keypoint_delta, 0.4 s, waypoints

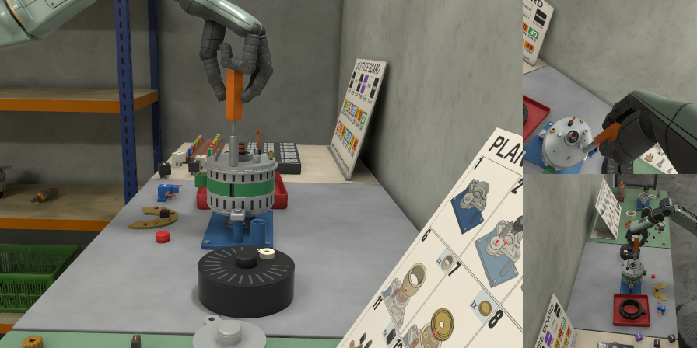R -42 67 802, 0 100 0, 100 0 -9, 20, tips 20 36 148, 31 76 150, 8 76 150, -13 48 76. Base. Camera 323, 0 25 97, 100 -2 0

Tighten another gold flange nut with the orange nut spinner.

R500493500515500499485500501t502516496i498491497m500491497r500501495 B500500500
